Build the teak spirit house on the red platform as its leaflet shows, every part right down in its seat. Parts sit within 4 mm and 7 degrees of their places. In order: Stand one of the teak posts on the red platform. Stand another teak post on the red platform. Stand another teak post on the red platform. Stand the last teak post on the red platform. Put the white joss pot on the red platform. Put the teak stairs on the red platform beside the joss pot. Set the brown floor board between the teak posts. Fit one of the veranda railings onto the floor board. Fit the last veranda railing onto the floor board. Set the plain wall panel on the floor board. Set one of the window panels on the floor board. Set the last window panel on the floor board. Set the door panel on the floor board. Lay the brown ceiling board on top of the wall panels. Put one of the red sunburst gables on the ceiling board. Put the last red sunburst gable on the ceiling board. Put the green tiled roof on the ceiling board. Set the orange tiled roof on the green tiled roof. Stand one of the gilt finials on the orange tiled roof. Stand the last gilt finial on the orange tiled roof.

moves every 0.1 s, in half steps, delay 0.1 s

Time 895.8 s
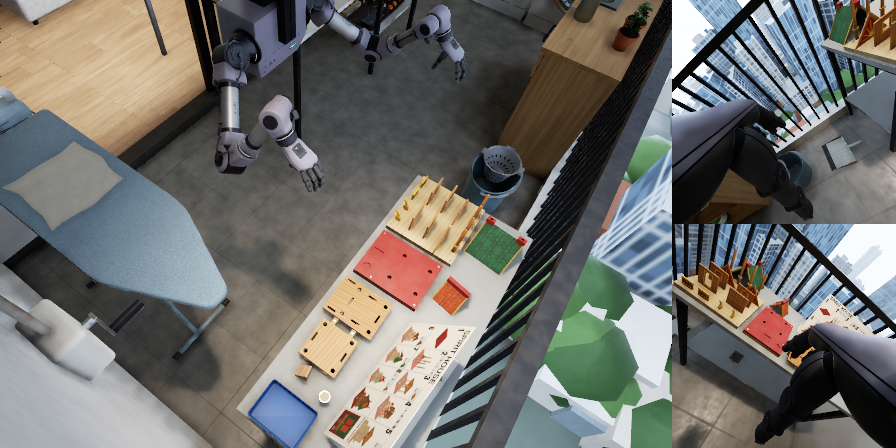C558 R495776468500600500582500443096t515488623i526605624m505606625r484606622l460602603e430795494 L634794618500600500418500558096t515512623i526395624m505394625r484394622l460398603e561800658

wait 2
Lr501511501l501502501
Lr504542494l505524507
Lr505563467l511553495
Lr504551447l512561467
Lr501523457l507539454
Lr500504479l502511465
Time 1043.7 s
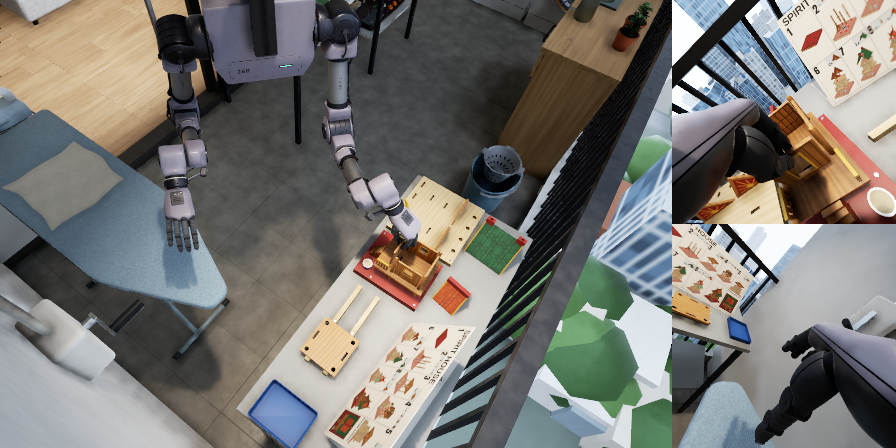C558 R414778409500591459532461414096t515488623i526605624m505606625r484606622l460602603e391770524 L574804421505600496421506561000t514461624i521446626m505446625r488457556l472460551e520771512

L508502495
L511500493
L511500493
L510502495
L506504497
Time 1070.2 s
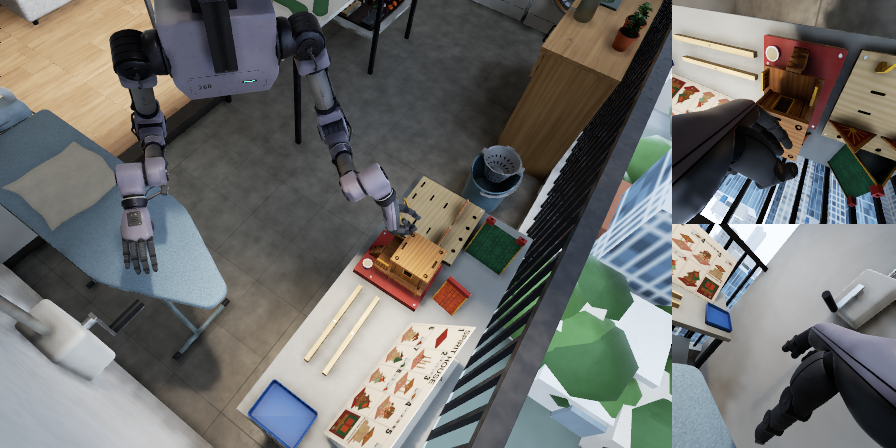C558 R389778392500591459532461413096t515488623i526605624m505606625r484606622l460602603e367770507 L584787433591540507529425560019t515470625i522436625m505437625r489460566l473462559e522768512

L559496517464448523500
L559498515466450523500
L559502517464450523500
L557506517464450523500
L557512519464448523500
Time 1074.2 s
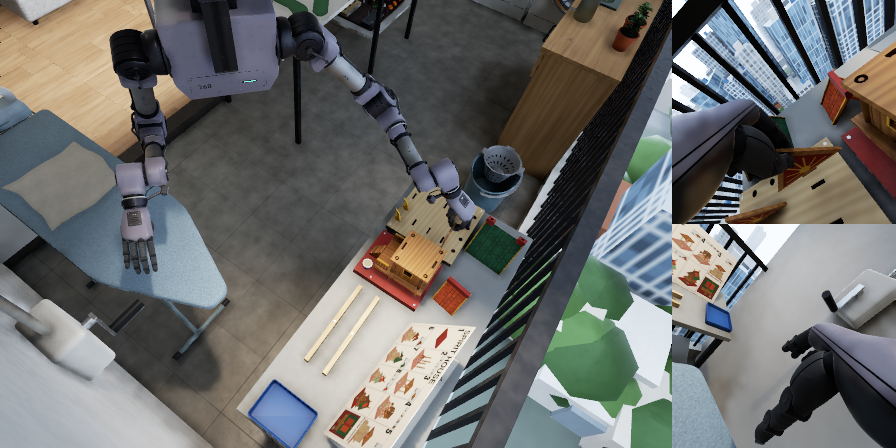C558 R389778392500591459532461413096t515488623i526605624m505606625r484606622l460602603e367770507 L623805441502600500419501559000t515459624i521444626m505445625r489460559l473462554e553749521

L507424416500502498500
L501426414500504498500
L487428415500504498500r500499498l500499498
L471432421500502498500
L448446427500502496500
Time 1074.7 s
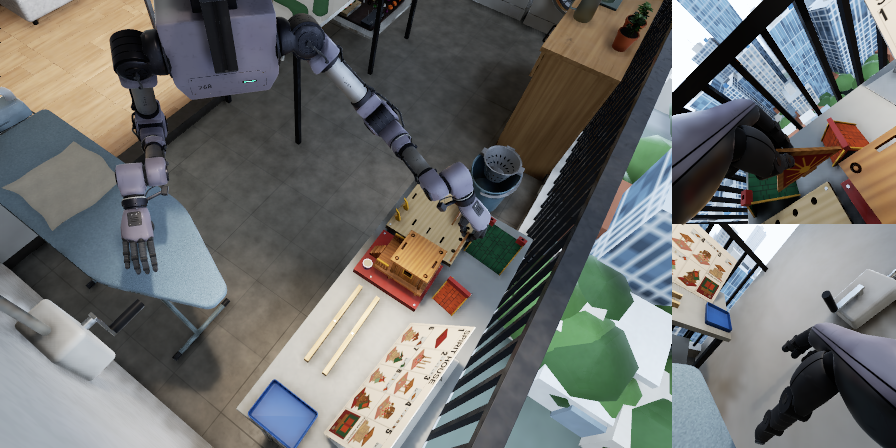C558 R389778392500591459532461413096t515488623i526605624m505606625r484606622l460602603e367770507 L621786418503600499420503561000t515459624i521444626m505445625r488458556l472461551e552748499

L431462434
L419480441498502498500
L416494451
L435506466500502500500
L460510480
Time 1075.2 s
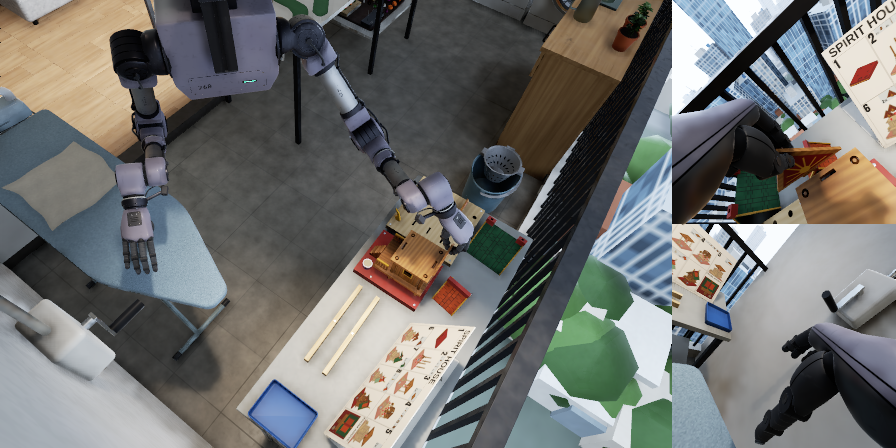C558 R389778392500591459532461413096t515488623i526605624m505606625r484606622l460602603e367770507 L601781404505600498422505562000t515459624i521444626m505445625r488458556l472461551e540754489

L485506493
hold
L500500500
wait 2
L498504502498500502500
L496506504
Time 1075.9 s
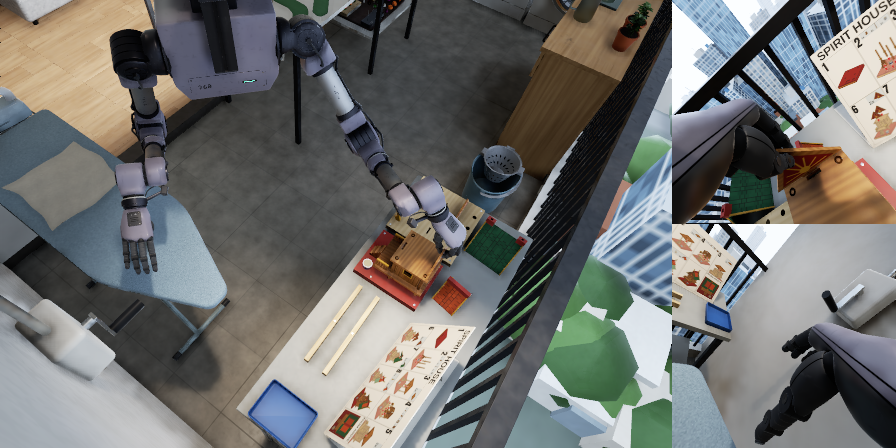C558 R389778392500591459532461413096t515488623i526605624m505606625r484606622l460602603e367770507 L599782403505600498422505562000t515459624i521444626m505445625r488458556l472461551e538755488

L496506504498498502500
L498506502
L500506500
L500506500
L500506500
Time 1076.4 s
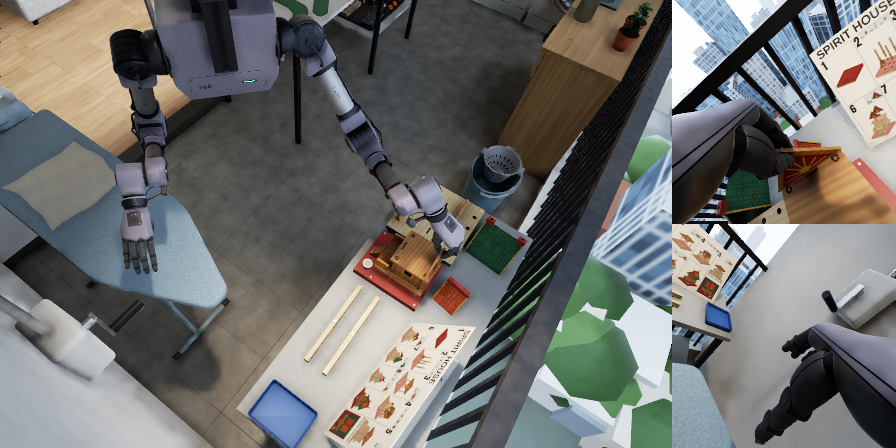C558 R389778392500591459532461413096t515488623i526605624m505606625r484606622l460602603e367770507 L598783404504600497421505561000t515459624i521444626m505445625r488458556l472461551e538756489

L500510500i499517492r500499500l500499500
L500512500
L500510500
L500508500
hold
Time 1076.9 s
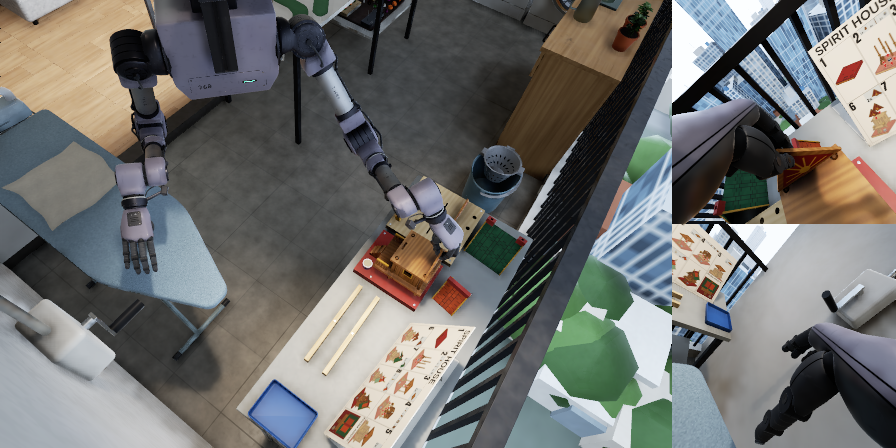C558 R389778392500591459532461413096t515488623i526605624m505606625r484606622l460602603e367770507 L598786404504600497421505561000t515459624i521444625m505445625r488457556l472460551e537756490

L500502500
hold
Lt504477490i499513495m500511495
Lt501492497i500504498m500504498
Lt500501500i500499500m500499500
hold
Li500499500m500499500
Lt500500499m500499500
Lt500502500i500497500m500497500
Lt500508500i501493500m500493500r500501503l500501502
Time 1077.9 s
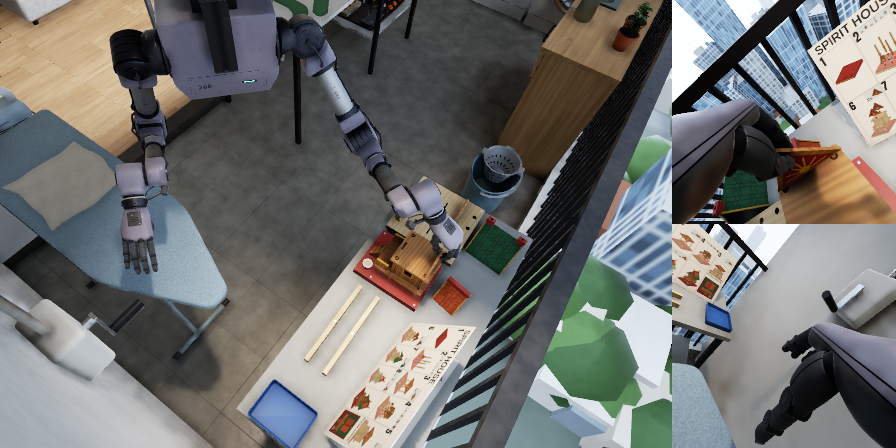C558 R389778392500591459532461413096t515488623i526605624m505606625r484606622l460602603e367770507 L598786404504600497421505561005t515462624i521442625m505442625r488457556l472460551e537756490

Lt500510500i501493500m500493500r500501505l500501504
Lt500507500i500496500m500496500r500501505l500501504
Lt500503500r500501506l500501505
Li500501500r500501505l500501504
L500496500r500501504l500501504
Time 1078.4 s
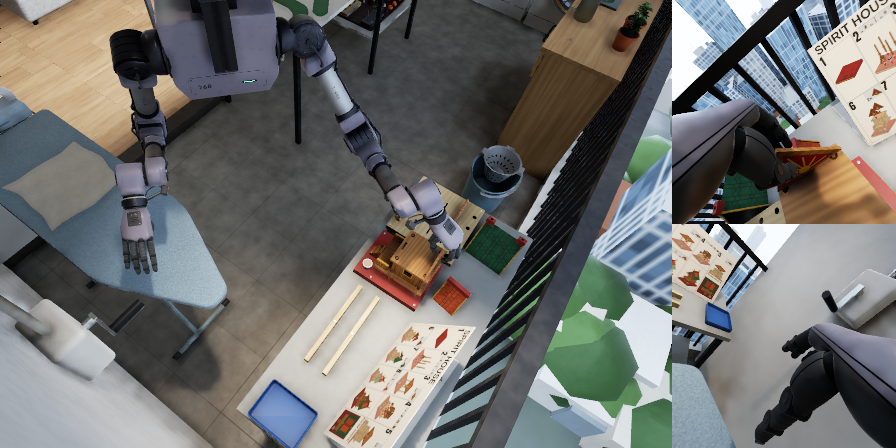C558 R389778392500591459532461413096t515488623i526605624m505606625r484606622l460602603e367770507 L598786404504600497421505561020t514471624i522435625m505436625r489459563l473461556e537756490

L500476500l500501502
L500454500
L502448502
L505456510
L509474533
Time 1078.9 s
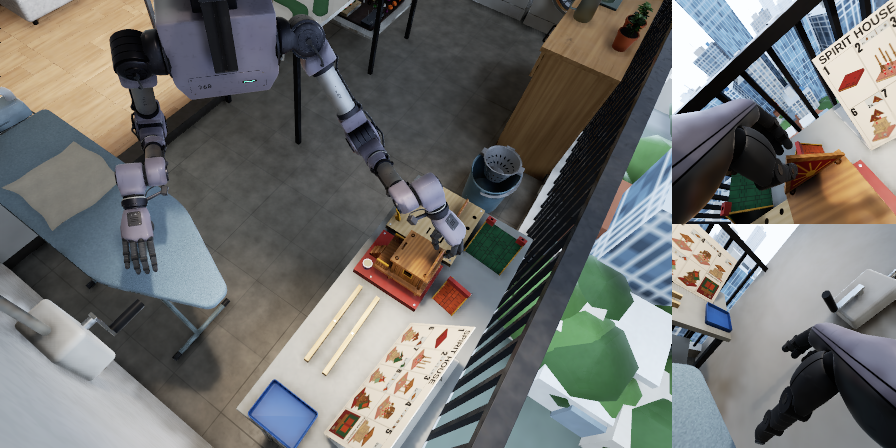C558 R389778392500591459532461413096t515488623i526605624m505606625r484606622l460602603e367770507 L598777404504600497421505561020t514471624i522436625m505436625r489460565l473462559e540754490

L517492558r500500501
L529510581502498502500
L537522589
L544528594
L548530590500498502500
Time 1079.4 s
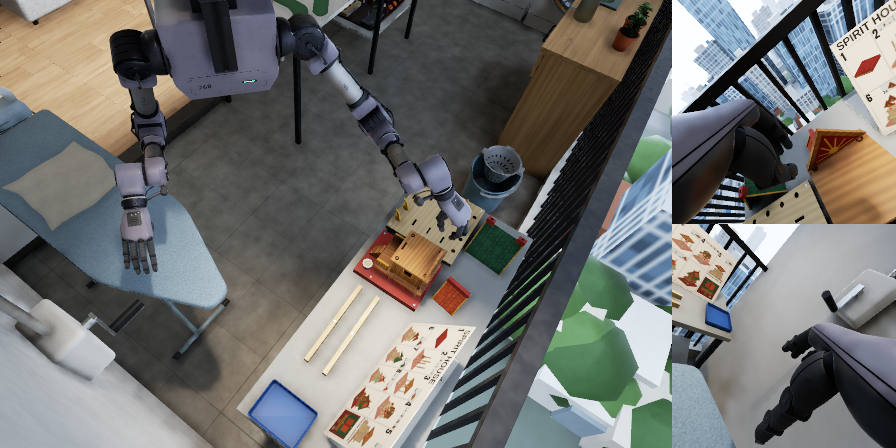C558 R389778392500591459532461413096t515488623i526605624m505606625r484606622l460602603e367770507 L605778423503600498421504561020t515471624i522436625m505436625r489460566l473462559e553749515

L557534585
L563538580502498502500
L566542576
L566546572
L566550572500498502500
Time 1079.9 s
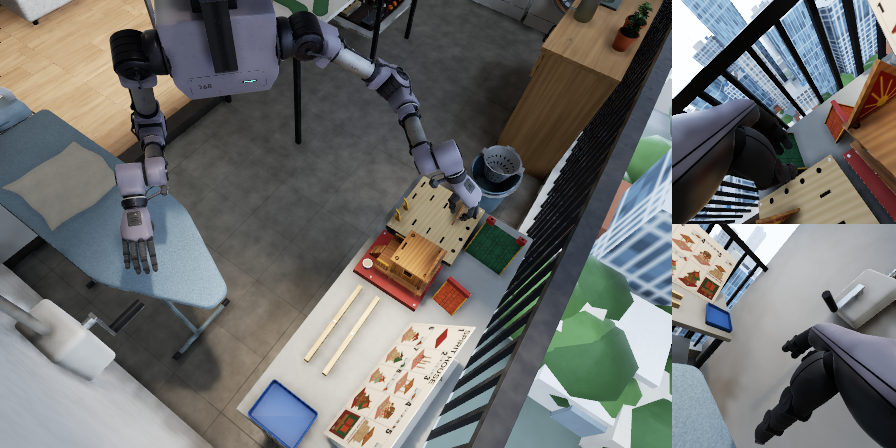C558 R389778392500591459532461413096t515488623i526605624m505606625r484606622l460602603e367770507 L621788445502600499420502560020t515471624i522436625m505436625r489460566l473462559e564733534

L560552571
L554556575
L547560580502498500500
L540560578
L536562575
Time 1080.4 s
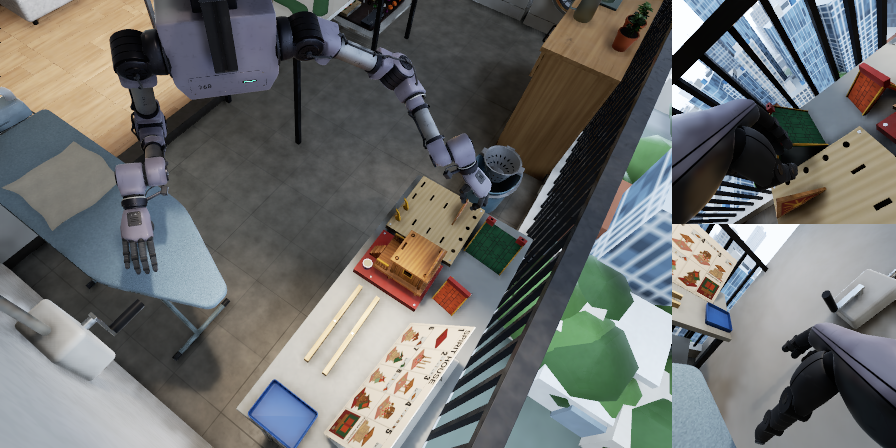C558 R389778392500591459532461413096t515488623i526605624m505606625r484606622l460602603e367770507 L636804465500600500419501558020t515471624i522436625m505436625r489460566l473462559e564731538

L528554567
L521546554500498500500
L511542531
L503544510
L500544500
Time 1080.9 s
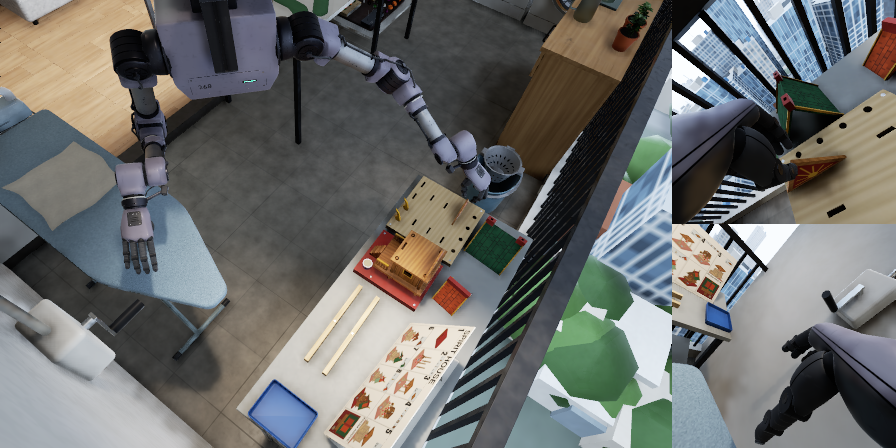C558 R389778392500591459532461413096t515488623i526605624m505606625r484606622l460602603e367770507 L642817479500600499418500558020t515471624i522436625m505436625r489460566l473462559e560737535

L500540500
L500524500
L500508500
hold
hold
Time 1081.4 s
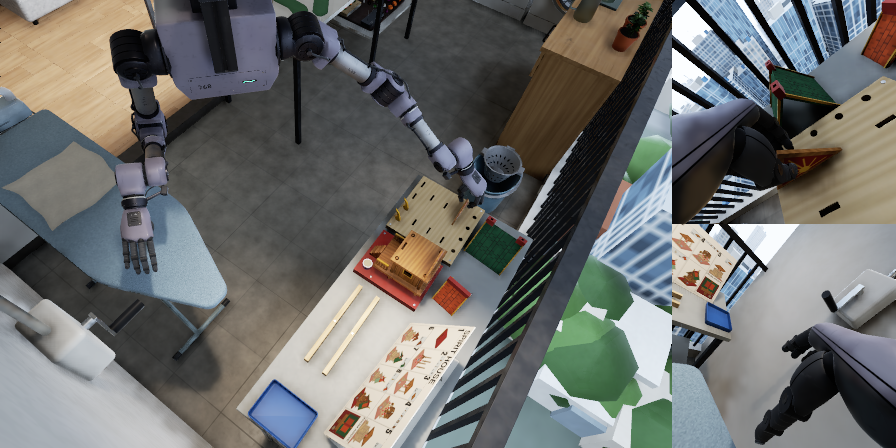C558 R389778392500591459532461413096t515488623i526605624m505606625r484606622l460602603e367770507 L642824479500600500418501558020t515471624i522436625m505436625r489460566l473462559e558741531

Lt500498500i500502500m500502500
Lt500495500i500505500m500505500
hold
Lt500495500i500505500m500505500
Lt500495500i500505500m500505500
Li499505500m500505500
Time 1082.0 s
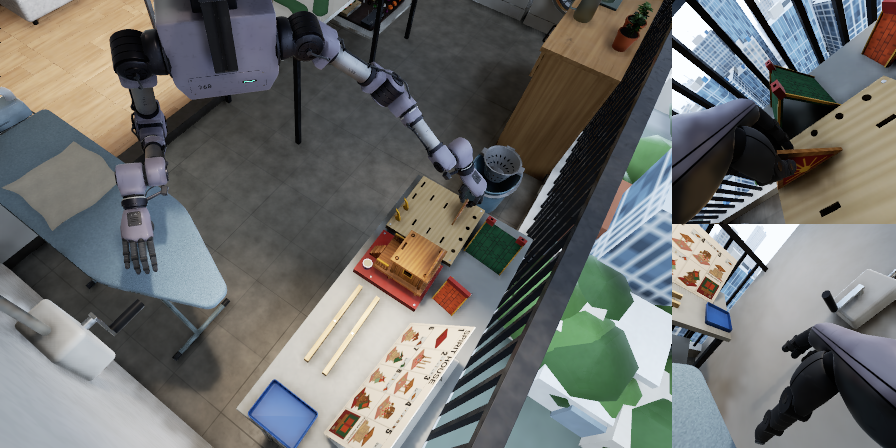C558 R389778392500591459532461413096t515488623i526605624m505606625r484606622l460602603e367770507 L642824479500600500418501558007t515465624i521443626m505442625r489460566l473462559e558741531

Lt500495500i499506500m500505500
Lt501500500i499506500m500505500
Lt501493497i500504498m500503498r500500499
Lt502480492i499508495m500507495r500500497l500500498
Lt504469486i499512493m500511493
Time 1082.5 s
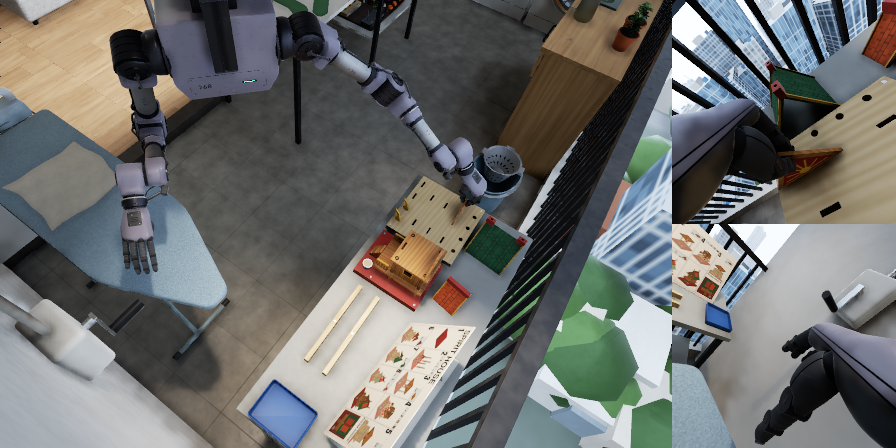C558 R389778392500591459532461413096t515488623i526605624m505606625r484606622l460602603e367770507 L642824479500600500418500558002t515463624i521446625m505446625r489460565l473462559e558741531

Lt504469485i499514493m500512493r500500497l500500497
L500496498t504471486i499516493m500513493r500500497
L500478500l500500498
L500458498r500500497l500500498
L495438490r500500497l500500498
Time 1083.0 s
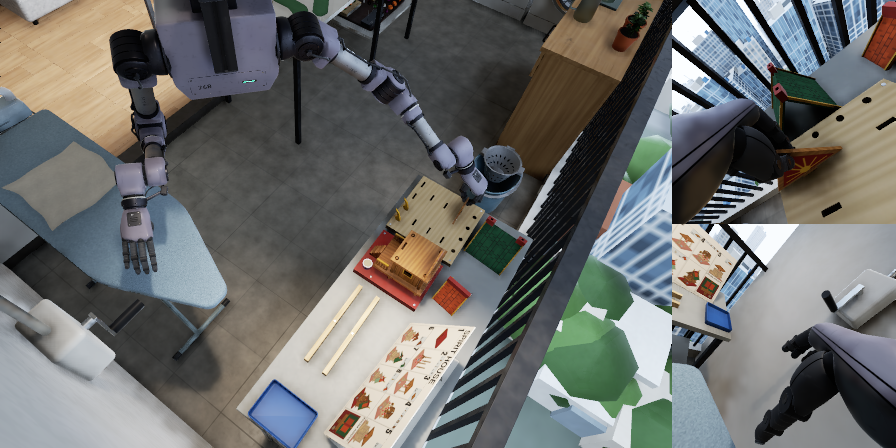C558 R389778392500591459532461413096t515488623i526605624m505606625r484606622l460602603e367770507 L642819479501600500418501558000t514461624i521446625m505446625r489460561l473462555e560738534

L486424477500502500500
L472424457r500499497l500499498
L461430440498502500500
L450436427498502498500
L448446423t504472487r500499499l500499498
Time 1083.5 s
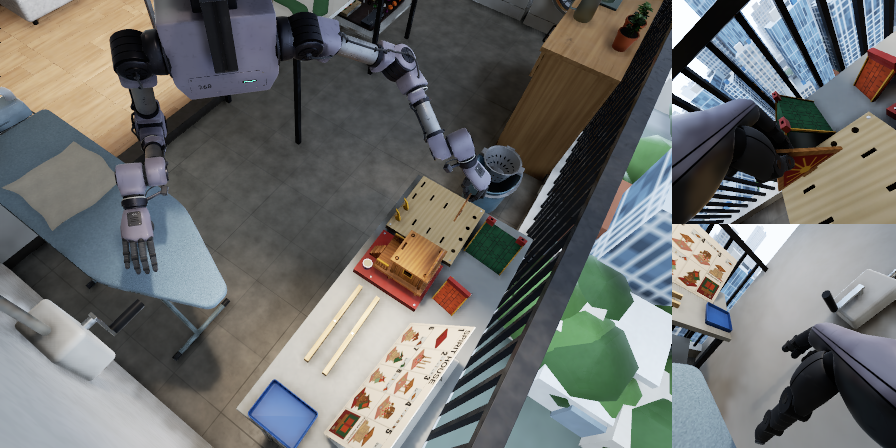C558 R389778392500591459532461413096t515488623i526605624m505606625r484606622l460602603e367770507 L634800466502600499419502559000t514461624i521446625m505446625r488459557l473461553e566724542

L447452421498502500500
L447452421498504500500
L442452425
L438452426500502500500
L432460432500502500500
